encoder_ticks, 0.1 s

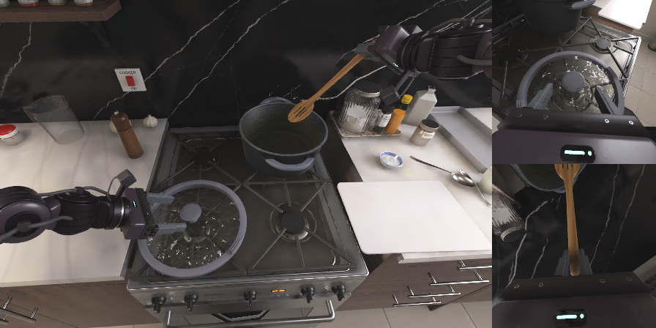R joints 82 65 -61 97 -41 -14 -53, 704 -276 1278, 91 28 -32, -8 86 51, 15. L joints 90 85 -113 124 -25 8 66, 452 180 986, 39 -66 -64, -86 -51 0, 82. Torso joints 775. Base. Head 0 46. Camera 137 1 1487, 70 0 -72, 0 -100 0
2985,2788,1350,3151,1583,1891,1439,15,3077,3011,761,3457,1766,2144,2797,82,775,0,0,2048,2048,2568

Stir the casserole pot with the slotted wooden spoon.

2937,2868,1373,3217,1598,1878,1562,0,3077,3011,761,3458,1766,2144,2797,82,775,0,0,2048,2049,2568
